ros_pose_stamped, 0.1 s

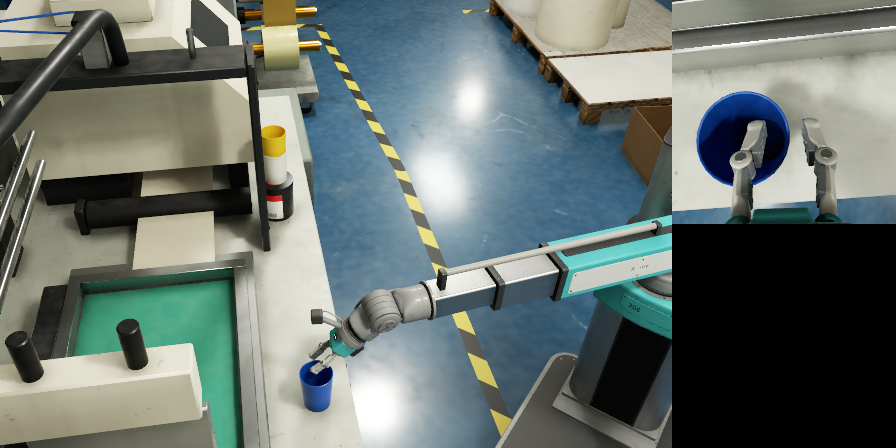R 726 -530 965, 48 -51 -71, -74 -67 -1, 28. Camera 1464 65 2117, -63 -46 -63, -59 81 0
pose: {position: {x: 0.7257, y: -0.5297, z: 0.9652}, orientation: {x: 0.845, y: -0.376, z: 0.350, w: 0.148}}
gripper: {position: 0.0280}

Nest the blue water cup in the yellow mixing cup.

pose: {position: {x: 0.7263, y: -0.5304, z: 0.9597}, orientation: {x: 0.852, y: -0.380, z: 0.332, w: 0.142}}
